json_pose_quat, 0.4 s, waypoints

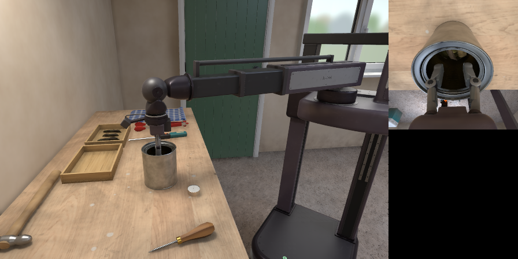R 722 -370 987, 0 0 -100, -68 -73 0, 31. Camera 1173 129 1323, -73 -58 -37, -62 79 0
{"arm": {"position": [0.722, -0.370, 0.987], "rotation": [0.002, -0.931, 0.365, -0.002], "gripper": 0.031}}

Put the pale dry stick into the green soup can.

{"arm": {"position": [0.722, -0.370, 1.045]}}
